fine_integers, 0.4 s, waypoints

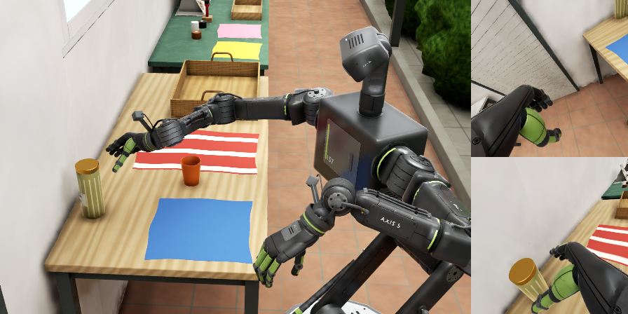R 658 -368 185, 76 -7 -64, -10 -100 0, 96, tips 15 -12 123, 21 106 124, 4 106 125, -13 107 122, -28 104 102. L 450 313 229, 0 -1 -100, -98 21 -1, 50, tips 15 -14 124, 21 -79 126, 4 -80 125, -12 -80 122, -27 -82 109. Base. Camera 914 1115 1061, -35 -79 -51, -92 40 1
65791,-36841,18483,28133,-1378,13079,9600,1500,-1207,12306,2111,10568,12423,395,10636,12531,-1254,10674,12161,-2816,10440,10220,45046,31342,22883,19735,-24417,138,5019,1470,-1431,12420,2097,-7919,12552,409,-7981,12534,-1241,-7997,12163,-2731,-8192,10927,0,0,0

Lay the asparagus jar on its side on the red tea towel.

66082,-36939,17765,28111,-1346,13103,9600,1492,-1200,12307,2112,10562,12425,393,10631,12533,-1256,10666,12164,-2816,10434,10224,45037,31767,22633,19650,-24482,159,5045,1468,-1400,12422,2093,-7926,12561,406,-7961,12486,-1244,-7978,12161,-2731,-8197,10924,-3,-6,1
